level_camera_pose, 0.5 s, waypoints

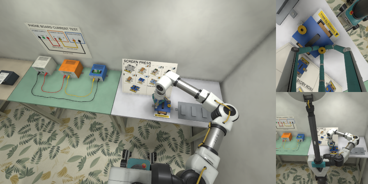R 149 952 434, 0 100 0, -98 0 -18, 25, tips 0 -19 199, 17 9 199, -17 9 200. Base. Camera 998, 0 87 50, 100 0 0
R537738358500600500402500482025t500500500i500500500m500500500 B500500500

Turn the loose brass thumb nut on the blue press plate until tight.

R537737358500600500486500401027i501500500m501501500
